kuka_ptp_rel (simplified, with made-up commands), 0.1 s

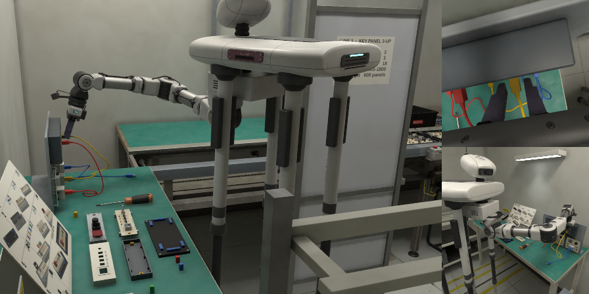R joints 11 98 -82 89 92 -80 18, 733 374 207, 15 29 -94, 87 -49 -1, 28. Torso joints 629. Base. Camera -837 1259 677, 63 -72 -28, -75 -66 3

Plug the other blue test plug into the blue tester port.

PTP_REL {A1 0.36, A2 0.91, A3 -0.10, A4 0.22, A5 0.95, A6 0.15, A7 -0.01}
